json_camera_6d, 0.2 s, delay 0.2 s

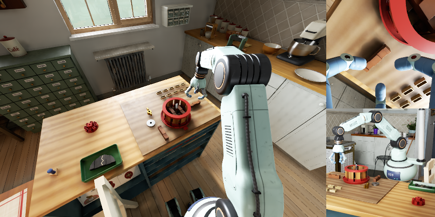R 211 -81 802, 0 68 73, -71 -52 48, 48, tips 0 -33 134, 28 16 133, -28 16 133. Base. Camera 664, 0 -68 -73
{"arm": {"position": [0.211, -0.081, 0.802], "rotation": [-0.706, 0.518, -0.484, -0.709, -0.516, 0.482], "gripper": 0.048, "thumb": [0.000, -0.033, 0.134], "index": [0.028, 0.016, 0.133], "middle": [-0.028, 0.016, 0.133]}, "base": [0.000, 0.000, 0.000]}

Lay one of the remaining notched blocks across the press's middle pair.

{"arm": {"position": [0.240, -0.068, 0.845], "rotation": [-0.870, 0.361, -0.336, -0.493, -0.641, 0.589], "gripper": 0.048, "thumb": [0.000, -0.032, 0.133], "index": [0.028, 0.016, 0.132], "middle": [-0.028, 0.016, 0.132]}, "base": [0.000, 0.000, 0.000]}
